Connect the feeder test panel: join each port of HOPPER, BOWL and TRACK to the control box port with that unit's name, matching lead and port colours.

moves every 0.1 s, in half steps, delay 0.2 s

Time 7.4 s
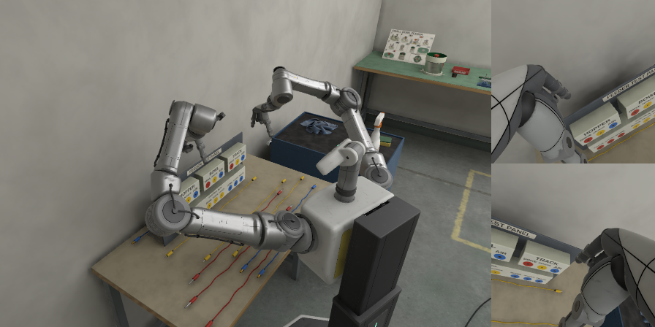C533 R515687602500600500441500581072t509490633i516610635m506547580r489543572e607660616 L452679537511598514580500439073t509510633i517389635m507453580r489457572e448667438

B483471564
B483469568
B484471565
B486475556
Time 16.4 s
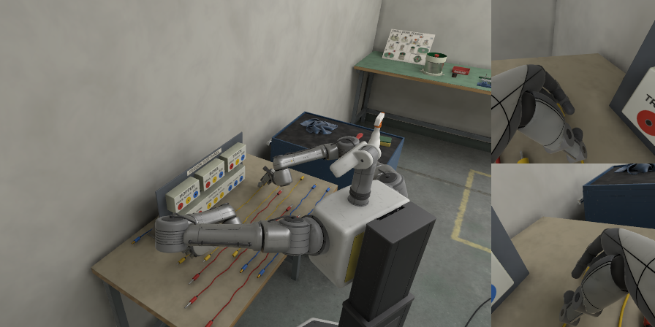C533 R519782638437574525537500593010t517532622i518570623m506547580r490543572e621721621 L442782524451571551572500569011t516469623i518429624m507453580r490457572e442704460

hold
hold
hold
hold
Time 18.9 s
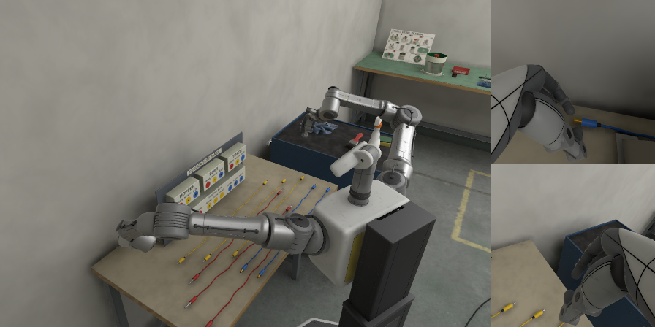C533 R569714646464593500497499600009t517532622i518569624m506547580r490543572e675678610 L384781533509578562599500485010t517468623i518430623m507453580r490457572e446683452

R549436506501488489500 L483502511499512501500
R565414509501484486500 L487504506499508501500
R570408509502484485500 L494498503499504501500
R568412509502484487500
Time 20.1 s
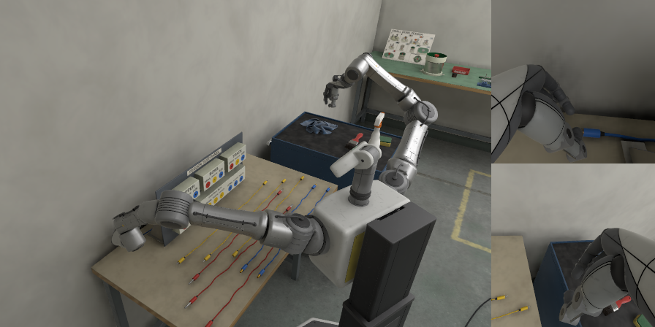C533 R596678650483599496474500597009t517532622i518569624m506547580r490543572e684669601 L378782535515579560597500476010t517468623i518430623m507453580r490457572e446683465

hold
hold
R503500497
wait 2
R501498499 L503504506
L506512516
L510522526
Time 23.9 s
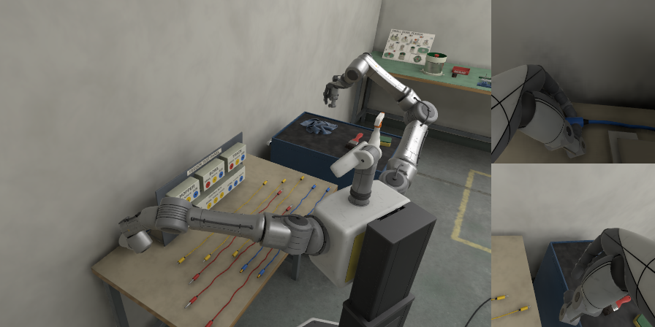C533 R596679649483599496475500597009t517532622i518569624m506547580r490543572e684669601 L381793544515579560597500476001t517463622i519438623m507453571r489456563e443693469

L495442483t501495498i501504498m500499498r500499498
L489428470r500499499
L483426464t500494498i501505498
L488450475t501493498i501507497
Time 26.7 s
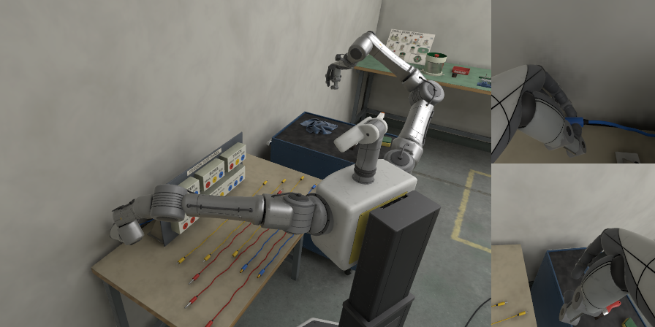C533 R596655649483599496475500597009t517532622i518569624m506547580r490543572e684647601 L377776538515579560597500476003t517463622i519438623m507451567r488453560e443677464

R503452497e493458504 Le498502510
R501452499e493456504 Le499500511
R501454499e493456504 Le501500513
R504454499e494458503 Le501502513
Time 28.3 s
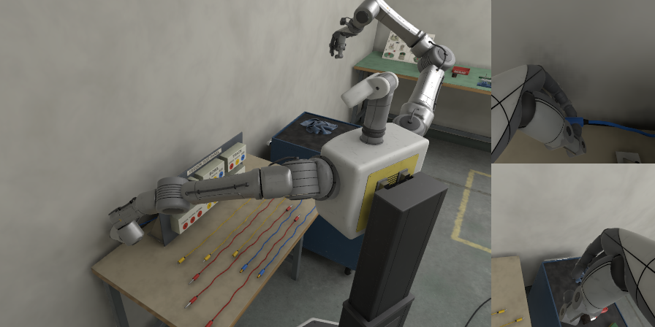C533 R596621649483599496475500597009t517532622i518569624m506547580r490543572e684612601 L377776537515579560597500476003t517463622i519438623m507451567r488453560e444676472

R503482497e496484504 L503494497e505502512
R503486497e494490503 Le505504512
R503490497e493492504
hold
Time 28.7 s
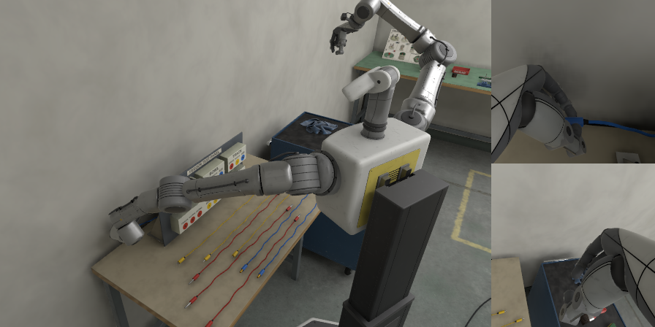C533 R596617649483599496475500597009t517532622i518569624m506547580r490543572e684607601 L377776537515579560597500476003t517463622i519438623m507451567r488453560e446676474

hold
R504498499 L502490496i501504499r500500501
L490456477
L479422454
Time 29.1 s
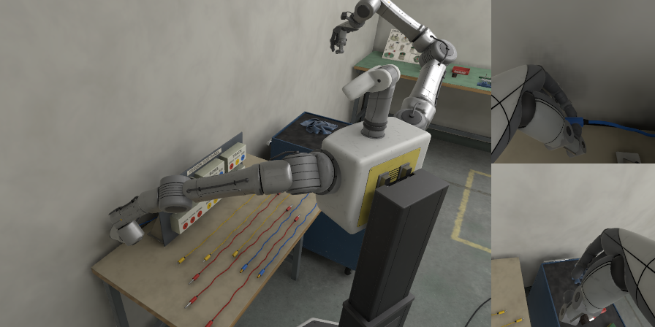C533 R596616649483599496475500597009t517532622i518569624m506547580r490543572e684607601 L377776537515579560597500476003t517463622i519438623m507451567r488453560e446676474

L474402442t501494498i501506498
L474400442
L475400447501500501500t501493498i501507497
L480398451503500503500t501491497i501508496
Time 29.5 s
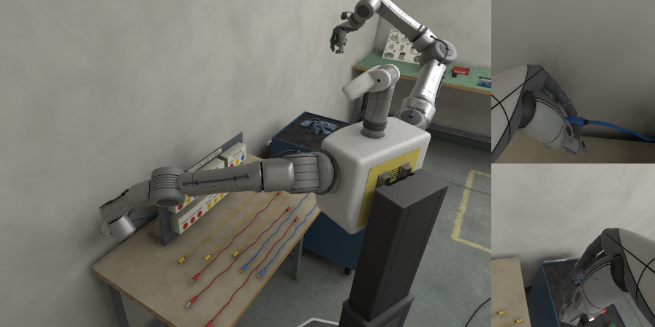C533 R596616649483599496475500597009t517532622i518569624m506547580r490543572e684607600 L372761528514579560597501476003t517463622i519438624m507451567r488453561e443663466

L484394455504500504500t501490497i501509496
L489392461505498506500t501489496i501510495
L492392464508496509500t502488495i502511494
L493390466507496510500t501488495
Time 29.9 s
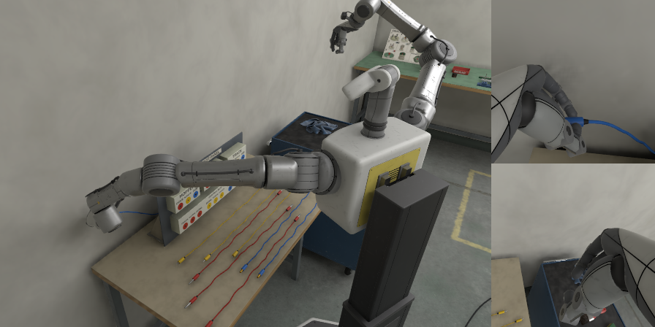C533 R596616649483599496475500597009t517532622i518569624m506547580r490543572e684607601 L367739519511578562597504477002t518463622i519438624m507451567r488453561e442646456

L493390466507496510500t502487496i502512495
L493390469509496510500t502487496
L493390469509498510500
L493394469508498509500
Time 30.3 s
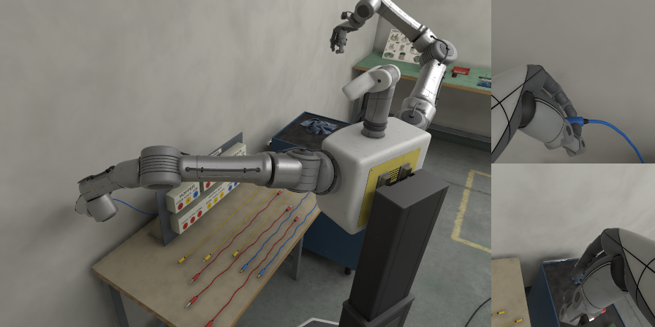C533 R596616649483599496475500597009t517532622i518569624m506547580r490543572e684607600 L364716511503575566597512481001t518462622i519438624m507451567r488453561e446631443

L494406473507498507500t501489496i502511495
L497418476507496507500t501488495i502512494
L498428480505498509500
L501454489t501492497i501508496r500500499
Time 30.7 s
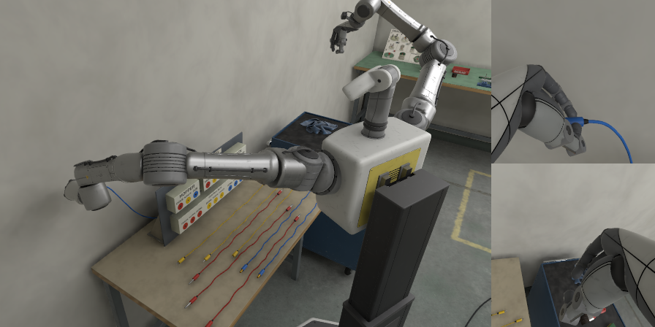C533 R596616649483599496475500597009t517532622i518569624m506547580r490543572e684607601 L362696505497571570597520484001t518462622i519438624m507451567r488453561e452621432

L503480497501500501500t501495498i501505498
hold
L503496500
L503490497
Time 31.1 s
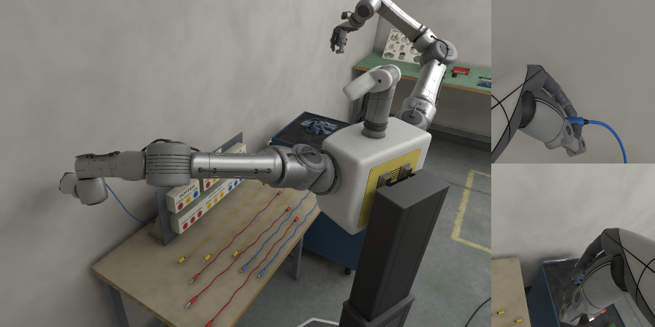C533 R596616649483599496475500597009t517532622i518569624m506547580r490543572e684607601 L362688503494570571596523485002t518463622i519438624m507451567r488453560e455618427

L503476492503500503500
L506476492
hold
hold
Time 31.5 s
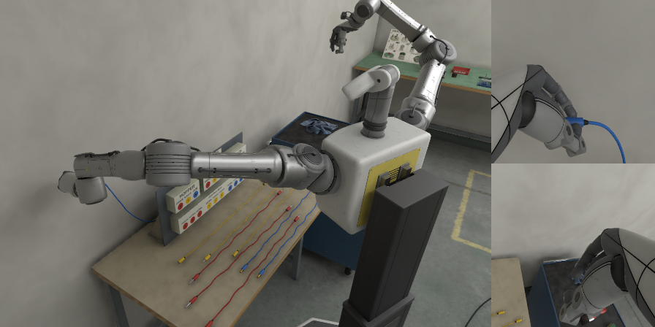C533 R596616649483599496474500597009t517532622i518569624m506547580r490543572e684607601 L361686503493569572596524486002t517463622i519438624m507451567r488453560e455618426

hold
hold
hold
hold
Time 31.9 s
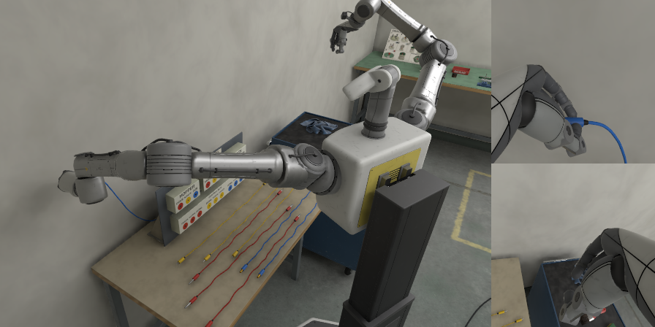C533 R596616649483599496475500597009t517532622i518569624m506547580r490543572e684607601 L361686503494569572596524486002t517463622i519438624m507451567r488453560e456617426

hold
hold
L507494499501500501500
hold
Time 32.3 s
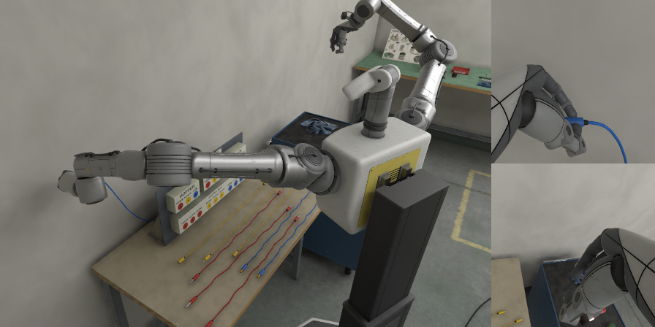C533 R596616649483599496475500597009t517532622i518569624m506547580r490543572e684607601 L361686503494569572596524486002t517463622i519438624m507451567r488453560e456617426

hold
hold
L506488497501500504500
L507480496505500509500
L507470493509498516500
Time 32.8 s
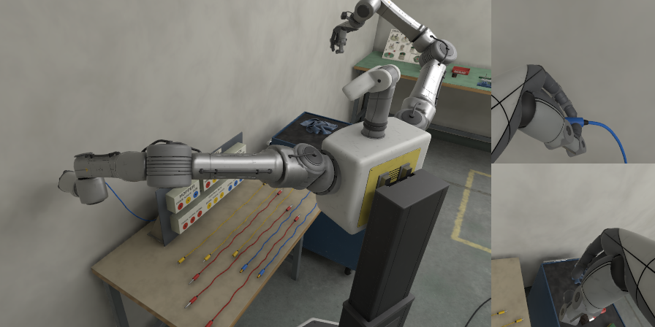C533 R596616649483599496475500597009t517532622i518569624m506547580r490543572e684607601 L362686503493569572596525486002t517463622i519438624m507451567r488453560e456618425

L510462491513498523500i501506497r500500501
L510450488516498529500t501494498
L506438486518498532500t501492497i501508496
L508424479518498532500t501491497i501509496
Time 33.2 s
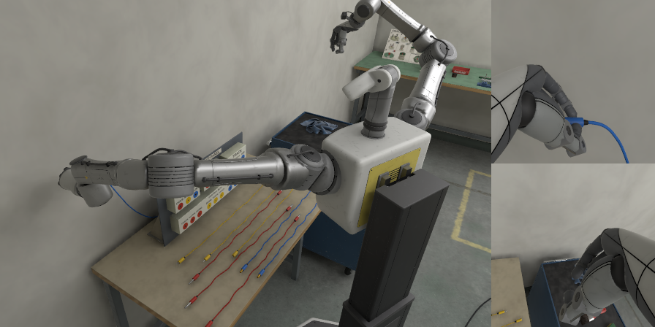C533 R596616649483599496475500597009t517532622i518569624m506547580r490543572e684607601 L362681502485564576593536488002t517463622i519438624m507451567r488453560e458621419

L514416471517498528500t501490496i502510495
L521406467514498525500t501489496i502511495e530500456
L524400464513498523500t501487495i502512494e533498456
L526402463512498522500t501487495
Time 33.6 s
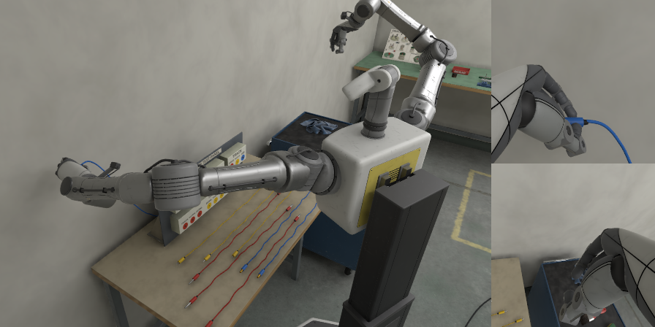C533 R596616649483599496474500597009t517532622i518569624m506547580r490543572e684607601 L363666498471550582583556495002t518463622i519438624m507451567r488453561e462623411

L524408467513500520500t501487495
L518426475511500515500t501487495
L512450484507500510500
L508474490504500507500
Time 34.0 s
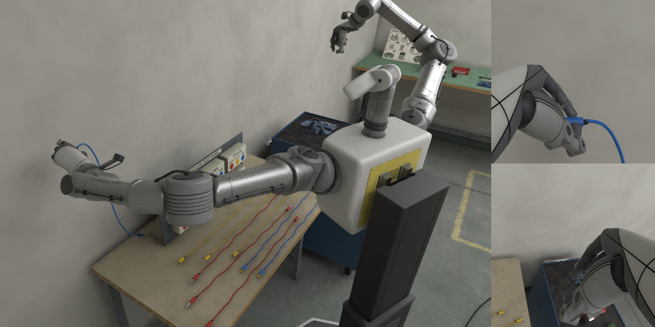C533 R596616649483599496475500597009t517532622i518569624m506547580r490543572e684607601 L367645491462537585573569502002t518463622i519438624m507451567r488453561e470623401

hold
hold
hold
L504496499
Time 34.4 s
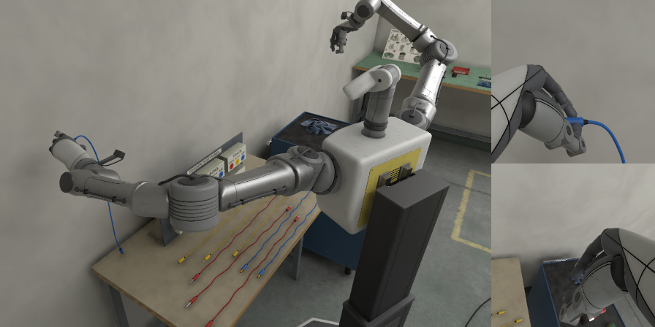C533 R596616649483599496475500597009t517532622i518569624m506547580r490543572e684607601 L368638489460533586569572504002t518463622i519438624m507451567r488453561e473623399

R504498499
hold
L503498500
hold
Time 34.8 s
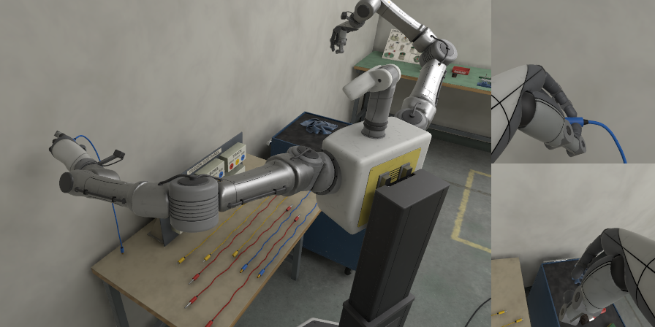C533 R596616649483599496475500597009t517532622i518569624m506547580r490543572e684607601 L368638489460533586569572505002t518463622i519438624m507451567r488453561e473623399

L503498500
hold
hold
hold
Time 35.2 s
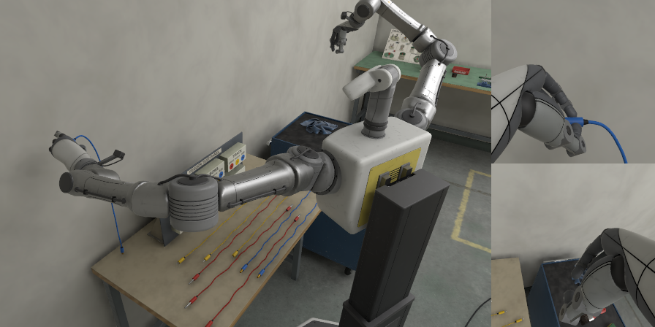C533 R596616649483599496475500597009t517532622i518569624m506547580r490543572e684607601 L368639489460533586569572504002t518463622i519438624m507451567r488453561e472623399

hold
hold
L501494499499498499500
L500490497496494496500
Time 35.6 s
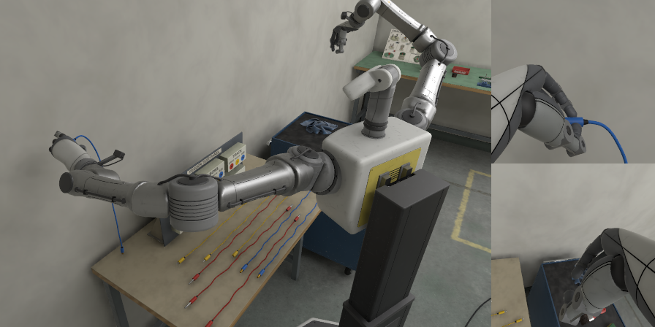C533 R596616649483599496475500597009t517532622i518569624m506547580r490543572e684607601 L368639489460533586569572504002t518463622i519438624m507451567r488453561e472623399

L499488496492492494500
L500484494488488492500
L502482493485486489500
L506480492484486488500t501491497i502508496r500500499
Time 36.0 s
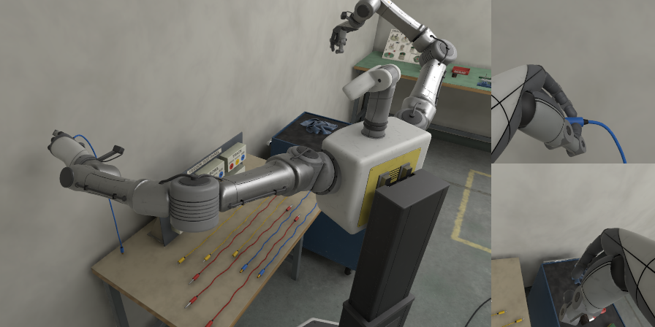C533 R596616649483599496475500597009t517532622i518569624m506547580r490543572e684607601 L367638489458538582571570505002t518463622i519438624m507451567r488453561e473623399

L509484492485488489500t501495498i501505498
L510486493488490490500t501494498e507470505
L509488492490492492500e506478500
L509492495492496494500i501506497e502508496
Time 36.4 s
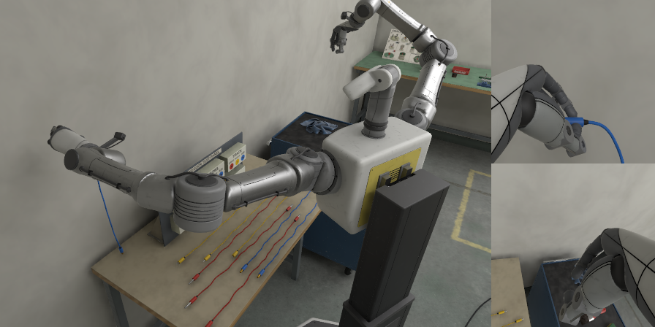C533 R596616649483599496475500597009t517532622i518569624m506547580r490543572e684607601 L368635487454550573576564504002t517463622i519438624m507451567r488453560e476621397

L514488495490496492500t501494498e501528489
L525488488482492484500e503528486
L540484482476490476500e509516486
L559482479472490472500e513502488
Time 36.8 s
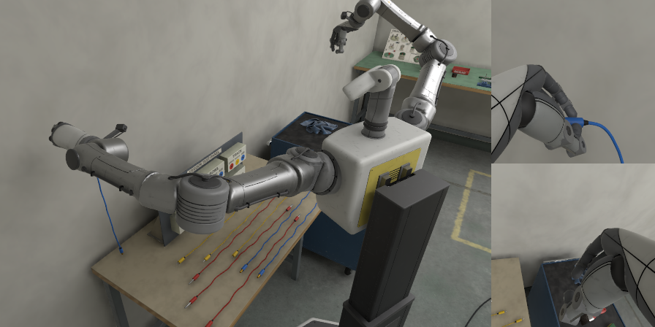C533 R596616649483599496475500597009t517532622i518569624m506547580r490543572e684607601 L370634486455559567581559502002t517463622i519438624m507451567r488453560e477621396

L575482478470494470500t501492498i501507497
L586484476470498470500t501491497i501508496
L593488472470502470500t501490496i502510495e517494489
L598490468473506470500t501488496i502511495e516502488
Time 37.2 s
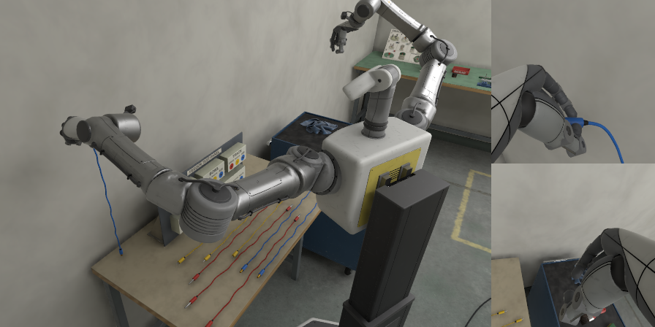C533 R596616649483599496475500597009t517532622i518569624m506547580r490543572e684607601 L382632480465579550591542497002t517463622i519438624m507451567r488453560e481622392

L598490465474508472500t501487495i502512494e518502487
L598490465476510476500t501487495e518502487
L591492466480510481500t501487495e518504487
L576492471485510484500t501488495e516504488
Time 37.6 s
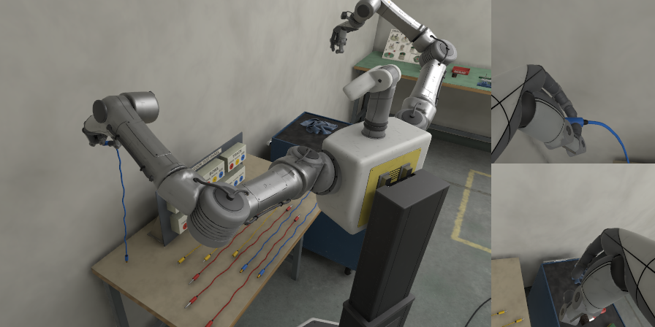C533 R596616649483599496475500597009t517532622i518569624m506547580r490543572e684607601 L406631472485593533597520487002t518462622i519438624m507451567r488453560e487623388

L558494474489508488500e512504492
L536496483493506493500
L517498492
hold
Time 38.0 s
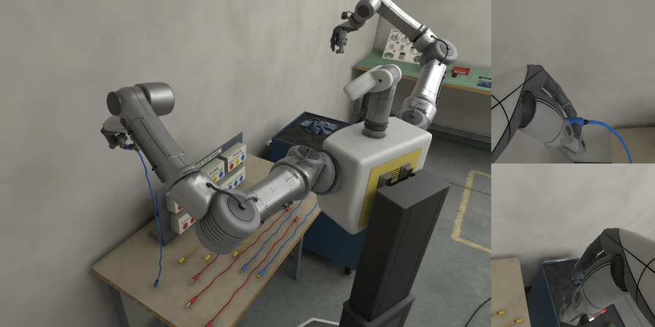C533 R596616649483599496475500597009t517532622i518569624m506547580r490543572e684607601 L418630467494597525597511480002t518462622i519438624m507451567r488453560e490624385

L501498499499500499500t501490497i502509496
L501498499t501494498i501506498
Lt501495498i501505498
hold
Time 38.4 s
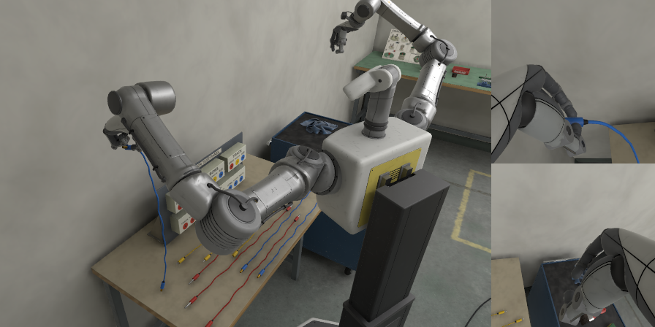C533 R596616649483599496475500597009t517532622i518569624m506547580r490543572e684607601 L419630466495597524597510480002t518463622i519438624m507451567r488453560e491624385

hold
hold
hold
hold
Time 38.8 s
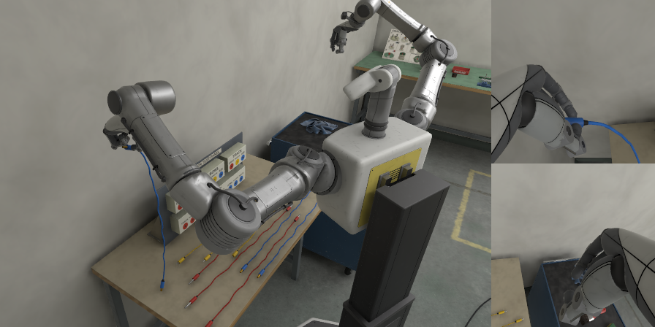C533 R596616649483599496475500597009t517532622i518569624m506547580r490543572e684607601 L419630466495597524597510480002t517463622i519438624m507451567r488453560e490624385

hold
hold
L509498510500502500500
L519498523500504500500
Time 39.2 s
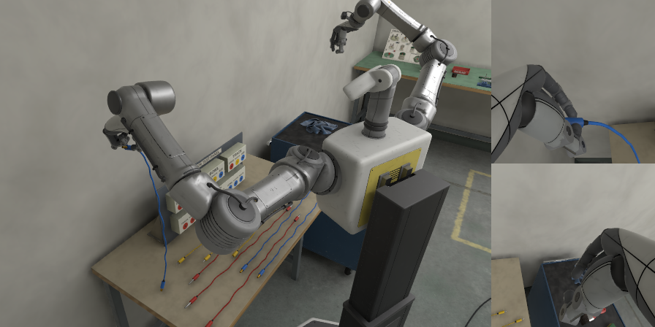C533 R596616649483599496475500597009t517532622i518569624m506547580r490543572e684607601 L419630466496597524597510480002t517463622i519438624m507451567r488453560e490624385

L531500542500508500500
L541502560499510501500
L550502579499512501500e465490527
L558502590500514500500t501493498i501506497r500500501e456488535
